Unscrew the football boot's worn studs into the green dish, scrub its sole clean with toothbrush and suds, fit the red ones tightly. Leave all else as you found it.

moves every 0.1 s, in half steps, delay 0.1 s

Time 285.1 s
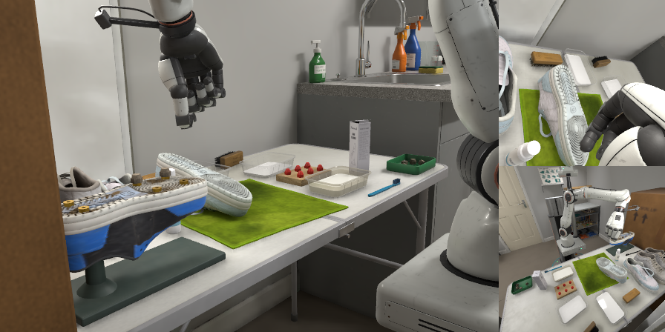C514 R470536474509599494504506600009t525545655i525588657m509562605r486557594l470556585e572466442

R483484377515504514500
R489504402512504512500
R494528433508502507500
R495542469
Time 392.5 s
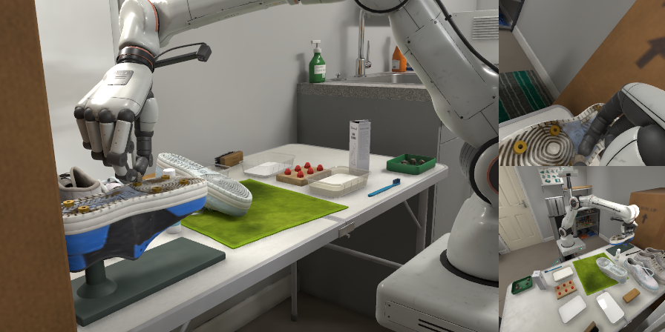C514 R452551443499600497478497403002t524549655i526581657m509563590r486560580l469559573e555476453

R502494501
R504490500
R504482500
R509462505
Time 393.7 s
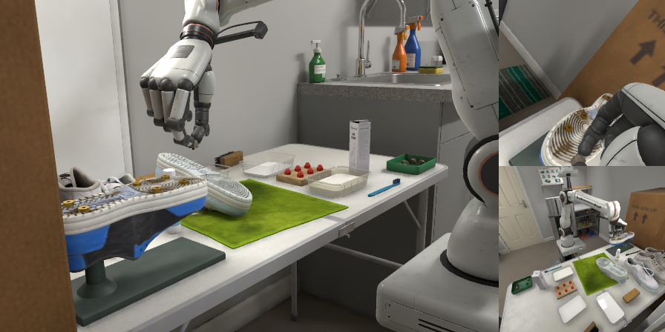C514 R477542465498600498462497407002t524549655i526581657m509563590r486560580l469559573e578465454

R593500585501518498500
R592500584502516497500
R591500586500516496500
R592500587500516496500
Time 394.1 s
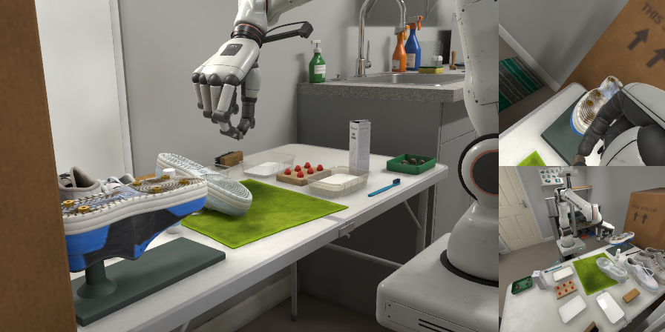C514 R497542483497600498450497413002t524549655i526581657m509563590r486560580l469559573e590462453

R592500587502516497500
R593502585502516497500
R591502586502518497500
R591502586503518495500
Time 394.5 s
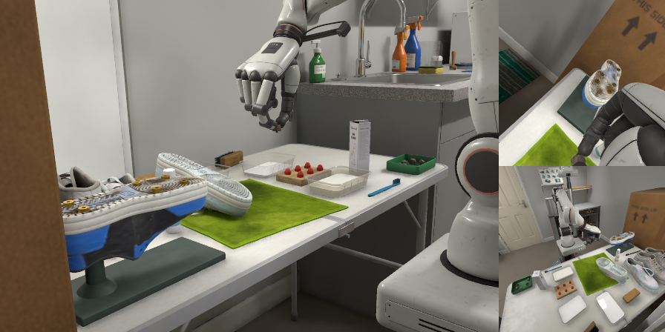C514 R519542504497600498438497421002t524549655i526581657m509563590r486560580l469559573e597461452

R591500586501516494500
R591500586500516496500
R591502586502516497500
R591502586502516497500
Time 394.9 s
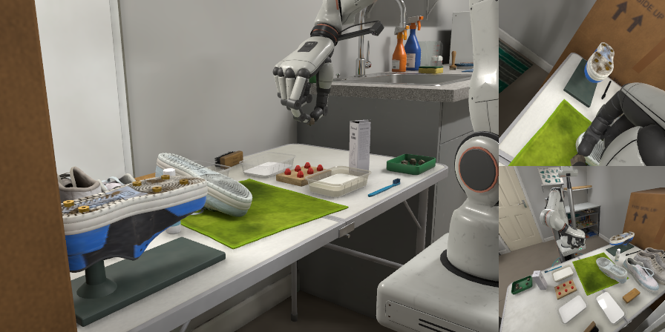C514 R539542522498600499429497430002t524549655i526581657m509563590r486560580l469559573e598462457

R592502587502516497500
R591502586502518497500
R591502586502518497500
R591502586502516497500
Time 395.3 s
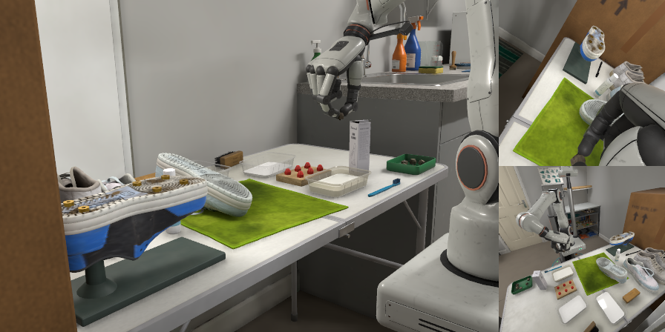C514 R558542541498600499420498440002t524549655i526581657m509563590r486560580l469559573e600464466

R592502587502516497500
R591502586502516497500
R591502586502518497500
R591502586502518497500
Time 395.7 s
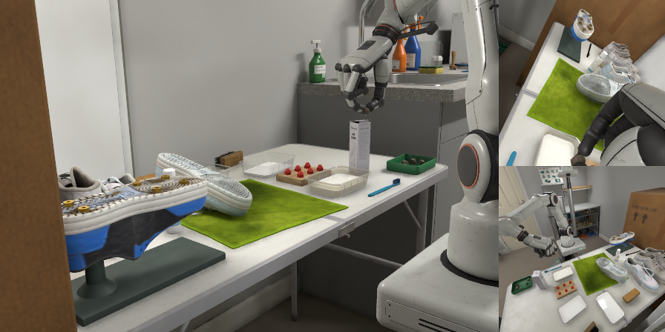C514 R576543557498600499414498449002t524549655i526581657m509563590r486560580l469559573e604467476

R590502583502516497500
R590502583502516497500
R592502587502518497500
R589502585502516497500
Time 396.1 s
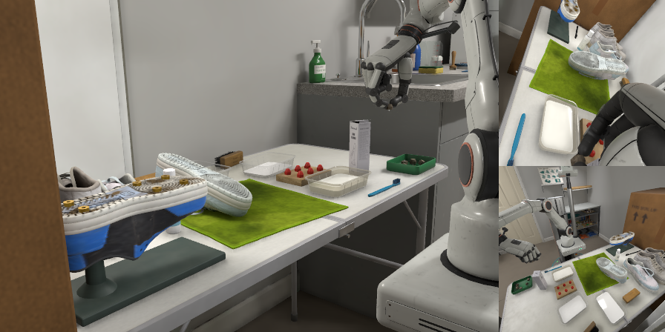C514 R598543578499600499407499462002t524549655i526581657m509563590r486560580l469559573e613479496

R587506581504516498500
R573526568504514498500
R555544552504510498500
R531554530502506497500
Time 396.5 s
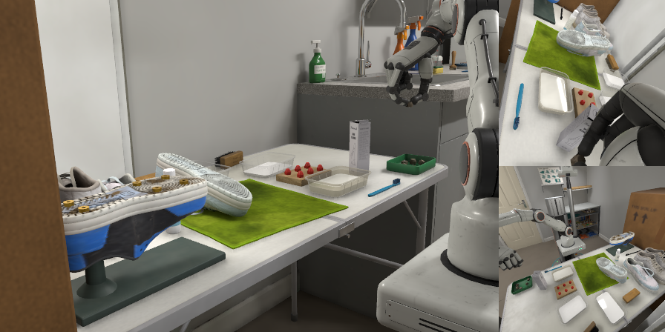C514 R615546593500600499404500473002t524549655i526581657m509563590r486560580l469559573e621494509

R513556513
R503556502
R502552501503500499500
R500546500
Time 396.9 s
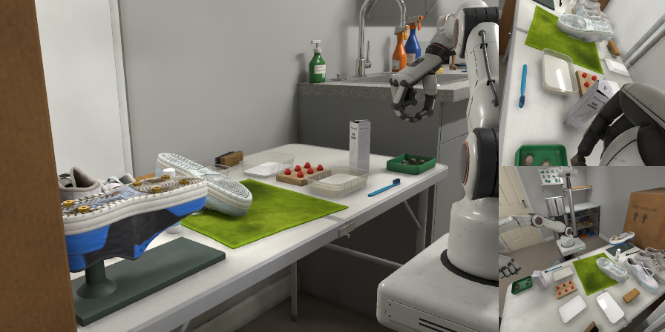C514 R618557596501600499403501475002t524549655i526581657m509563590r486560580l469559573e622496510

R499538497
R499522497
hold
hold
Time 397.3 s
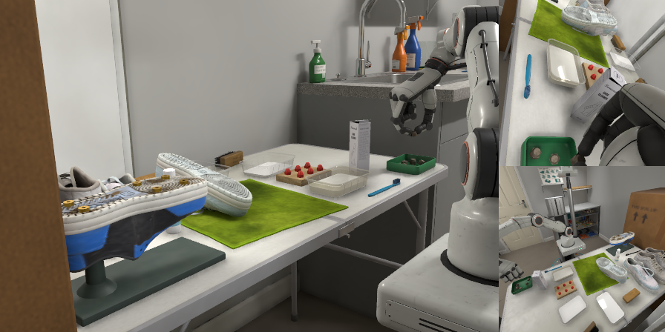C514 R618566596501600500403501475002t524549655i526581657m509563590r486560580l469559573e622496510

hold
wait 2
R498498496
hold
R498496496
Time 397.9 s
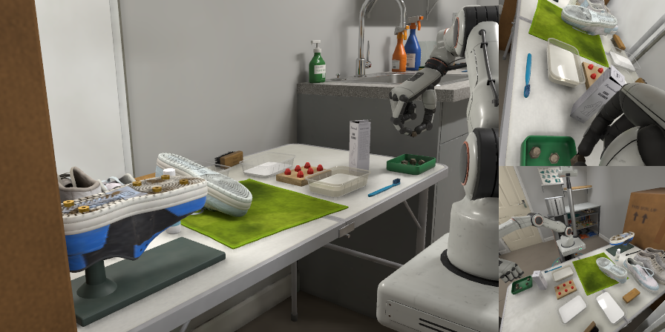C514 R618566596501600500403501475002t524549655i526581657m509563590r486560580l469559573e622496510

hold
R499498497
hold
R500516496
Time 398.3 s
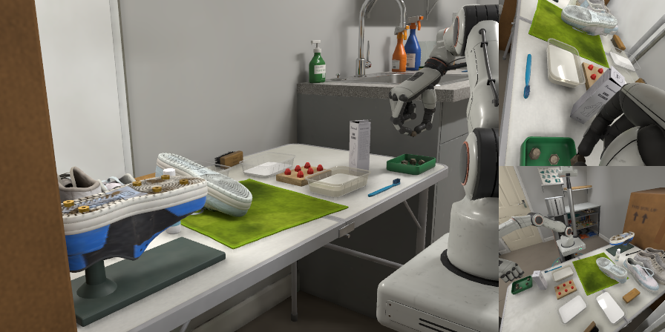C514 R618566596501600500403501475002t524549655i526581657m509563590r486560580l469559573e622495510

R501544491
R500562488
R502568489
R501558494
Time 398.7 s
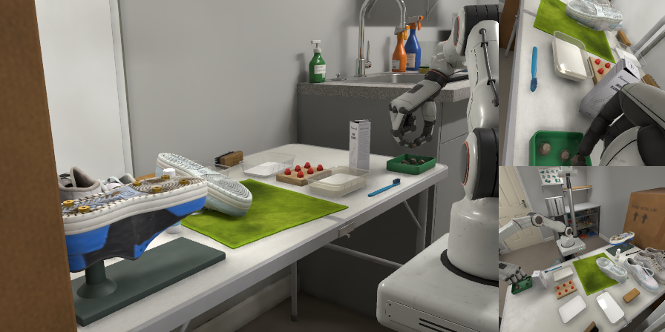C514 R618576595501600500403501475002t524549655i526581657m509563590r486560580l469559573e622495510

R499548497
R499530497
R499512497
hold
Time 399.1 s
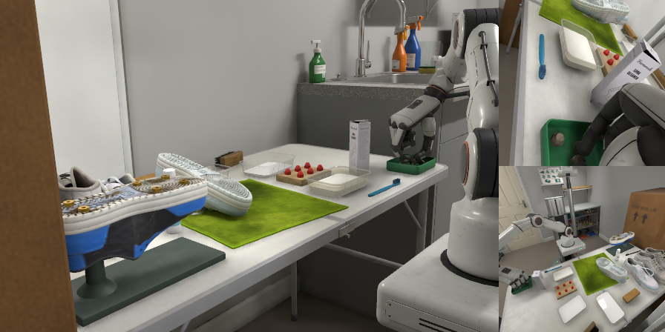C514 R618586594501600500403501475002t524549655i526581657m509563590r486560580l469559573e622497511

hold
Rt501505498i501495498m500501499
Rt500502499i500498499m500501500
Rt500499500i500501500m500499500
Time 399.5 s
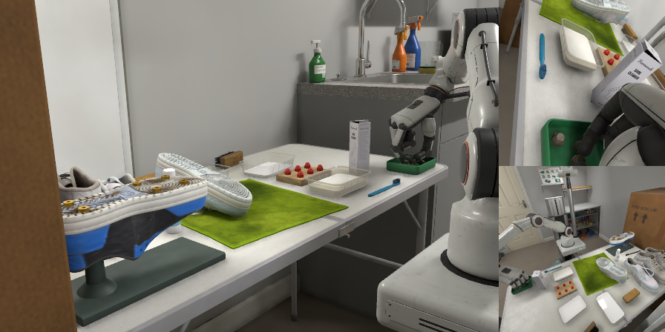C514 R618585594501600500403501475002t524549655i526581657m509564589r486560580l469559573e622497511

Rt500498500m500499501
Rt500497500i500503500
Rt500497500i499505500m500500502r500499501l500499501
Rt500497500i499506500m500499508r500499502l501497504
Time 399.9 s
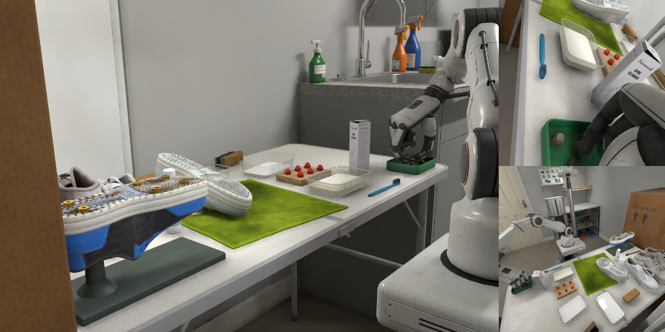C514 R618585594501600500403501475005t524547655i526583657m509563590r486560580l469559573e622497511

Rt500499500m500499508r500498509l500499504
Rm499500509r500500506l501498508
Rm499500507r500499504
Rm500500503r500500503l500501504
